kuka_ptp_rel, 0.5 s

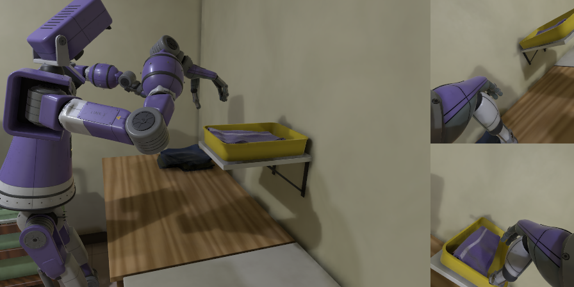R joints 86 42 -41 117 48 -103 49, 493 -168 547, 29 0 -96, 96 0 29, 71, tips 15 4 125, 21 90 126, 4 90 126, -12 90 122. L joints 52 97 -47 121 79 -34 19, 424 355 390, 25 -7 -97, -93 25 -26, 91, tips 15 6 125, 21 -100 125, 4 -99 125, -12 -100 122. Torso joints 535. Base. Camera 134 -1157 731, 34 89 -30, 94 -35 4

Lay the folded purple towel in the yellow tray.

R: PTP_REL {A1 -3.50, A2 7.00, A3 5.16, A4 11.05, A5 2.33, A6 -0.51, A7 3.04}
R: GRIP(88.7)
R: SET_thumb({thumb_x -0.1, thumb_y -8.7, thumb_z -0.4})
R: SET_index({index_x 0.1, index_y 9.4, index_z -0.3})
R: SET_middle({middle_x -0.1, middle_y 8.6, middle_z -0.4})
R: SET_ring({ring_x -0.1, ring_y 8.8, ring_z 0.6})
L: PTP_REL {A1 -0.01, A2 -0.03, A3 0.00, A4 -0.05, A5 0.04, A6 0.00, A7 -0.05}
L: GRIP(96.0)
L: SET_thumb({thumb_x -0.1, thumb_y 3.1, thumb_z -1.3})
L: SET_index({index_x 0.2, index_y -3.6, index_z -1.2})
L: SET_middle({middle_x -0.1, middle_y -4.2, middle_z 0.1})
L: SET_ring({ring_x 0.1, ring_y -3.2, ring_z -0.6})
